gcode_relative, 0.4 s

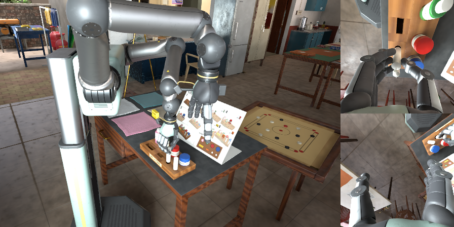R 410 -436 1220, 0 0 -100, 0 100 0, 126, tips 0 -75 145, 23 74 147, 0 74 147, -23 74 147. L 347 -137 919, 0 -1 -100, 85 52 -1, 16, tips 0 17 145, 23 -12 146, 0 -17 147, -23 -13 146. Base. Camera 230 -1044 1565, 11 89 -45, 99 -11 4

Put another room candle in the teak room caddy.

T2 G91 G1 X0.0 Y0.2 Z-8.5 A0.0 B0.0 C0.0 S1.4
T2 M100 (index) 0.0 1.0 -0.9
T2 M100 (middle) 0.0 3.2 -1.5
